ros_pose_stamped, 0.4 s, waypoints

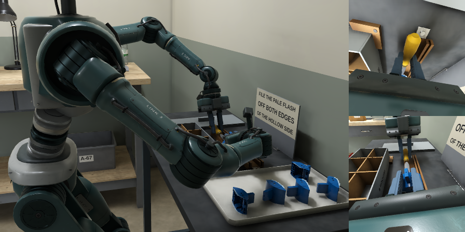R 512 -19 61, 7 97 -24, 98 -2 21, 21. L 519 117 33, 5 -37 -93, 100 -2 6, 18. Base. Camera 42 -955 451, 27 92 -30, 96 -28 1
right_pose: {position: {x: 0.5120, y: -0.0188, z: 0.0612}, orientation: {x: -0.517, y: -0.595, z: -0.495, w: 0.367}}
right_gripper: {position: 0.0209}
left_pose: {position: {x: 0.5189, y: 0.1174, z: 0.0334}, orientation: {x: 0.705, y: 0.682, z: -0.116, w: 0.154}}
left_gripper: {position: 0.0183}
base: {forward: 0.0000, left: 0.0000, turn_left: 0.000}

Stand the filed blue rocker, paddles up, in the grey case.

right_pose: {position: {x: 0.5102, y: -0.0160, z: 0.0641}, orientation: {x: -0.627, y: -0.670, z: -0.343, w: 0.202}}
left_pose: {position: {x: 0.5184, y: 0.1182, z: 0.0290}, orientation: {x: 0.702, y: 0.687, z: -0.118, w: 0.149}}
left_gripper: {position: 0.0000}
base: {forward: -0.0002, left: 0.0000, turn_left: 0.000}
